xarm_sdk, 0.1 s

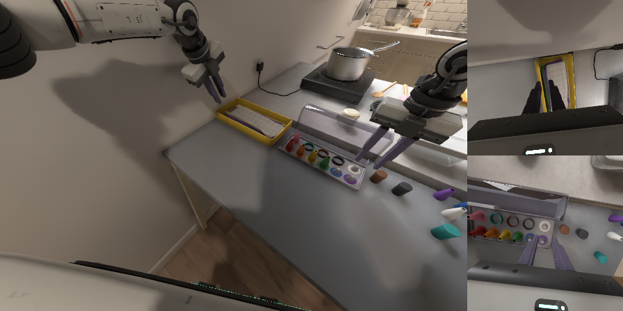R 501 -319 83, 0 1 -100, -50 -86 -1, 36. L 678 158 141, 39 -19 -90, 77 -46 43, 20. Base. Head 10 48. Camera 148 14 425, 66 12 -74, 17 -98 0
right.set_servo_cartesian([500.8, -319.1, 82.7, -179.5, 0.2, -30.2])
right.set_gripper_position(236)
left.set_servo_cartesian([678.5, 158.5, 141.1, 154.2, -1.8, 60.1])
left.set_gripper_position(134)
base.move(0.0, 0.0, 0.0)
head.move(10.0, 48.0)

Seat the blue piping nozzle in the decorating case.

right.set_servo_cartesian([488.9, -360.8, 81.7, -179.7, 0.2, -30.2])
